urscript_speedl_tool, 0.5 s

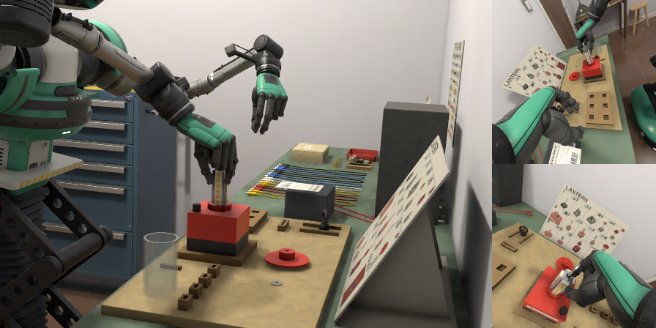R -41 261 1197, 13 98 13, 96 -9 -25, 9, tips 15 29 125, 16 62 126, 7 45 63, -10 43 56, -22 42 51. L 36 202 1535, -16 99 -5, -23 1 97, 32, tips 15 -23 124, 23 -70 126, 6 -71 126, -10 -40 66, -22 -40 60. Base. Camera 438, 1 19 98, 100 -4 0

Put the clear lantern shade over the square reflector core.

speedl(in_tool([0.006, 0.003, -0.033, 0.00, 0.00, 0.00]), a=5) # right
rq_move(234) # right
set_thumb([0.000, 0.000, 0.000]) # right
set_index([-0.001, 0.002, 0.000]) # right
set_middle([-0.002, -0.003, 0.016]) # right
set_ring([0.000, -0.005, 0.018]) # right
set_little([0.001, -0.004, 0.010]) # right
speedl(in_tool([0.000, 0.000, 0.000, 0.00, 0.00, 0.00]), a=5) # left
rq_move(170) # left
set_thumb([0.000, 0.000, 0.000]) # left
set_index([0.000, 0.000, 0.000]) # left
set_middle([0.000, 0.000, 0.000]) # left
set_ring([0.000, 0.000, 0.000]) # left
set_little([0.000, 0.000, 0.000]) # left
set_base([0.000, 0.000, 0.000])
